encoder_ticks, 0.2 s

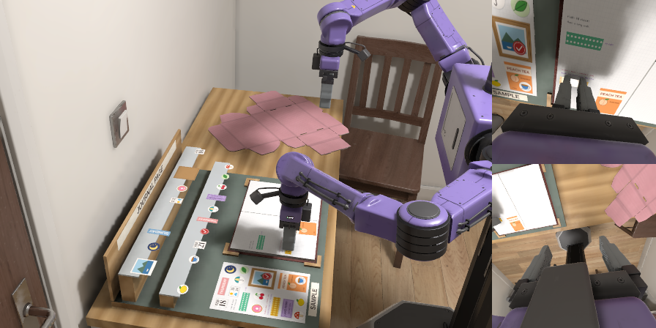R joints 143 24 58 96 106 100 -156, 459 -80 285, 0 0 -100, 0 -100 0, 94. L joints 89 56 83 102 52 103 14, 508 267 41, 0 7 -100, 0 -100 -7, 16. Torso joints 726. Base. Camera 455 1256 919, 14 -82 -55, -98 -18 2
3675,2321,2705,3136,3251,3188,270,94,3056,2684,2997,3206,2644,3225,2210,16,726,0,0,2048

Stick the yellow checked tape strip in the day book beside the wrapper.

3674,2319,2705,3134,3251,3188,269,94,3057,2683,2996,3204,2644,3226,2208,16,726,0,0,2048
